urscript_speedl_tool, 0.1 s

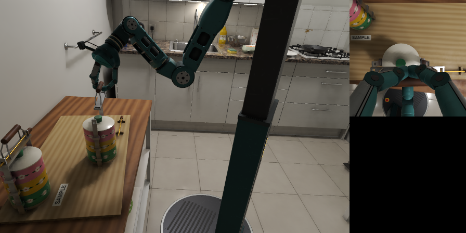R -275 326 824, -39 92 -4, 36 19 91, 8, tips 0 -6 153, 6 3 153, -22 13 152. Base. Camera 652, 2 48 88, 100 -5 0

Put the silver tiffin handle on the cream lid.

speedl(in_tool([-0.048, -0.021, 0.054, 0.01, -0.10, 0.04]), a=5)
rq_move(239)
set_thumb([0.000, 0.000, 0.000])
set_index([0.000, 0.000, 0.000])
set_middle([0.000, 0.000, 0.000])
set_base([0.000, 0.000, 0.00])
